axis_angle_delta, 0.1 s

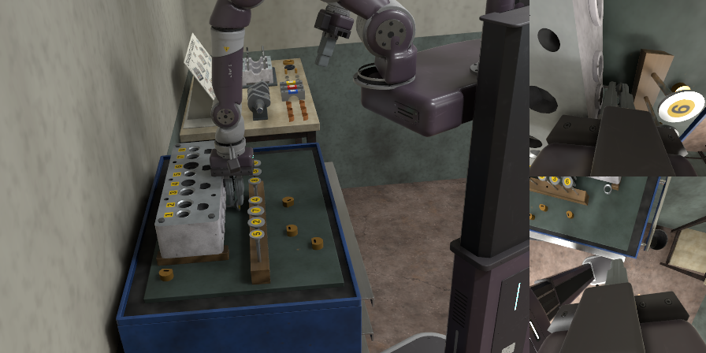R 344 160 272, 2 40 -92, 100 -4 0, 0. L 218 495 43, 0 1 -100, -53 -85 -1, 10. Base. Camera -854 950 736, 78 -39 -48, -48 -87 -8

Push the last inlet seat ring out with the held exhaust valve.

right position: 0.0 0.0 0.0
left position: -0.2 0.0 -0.1; rotation: -0.01 -0.02 1.00 18.5; gripper: 0.9
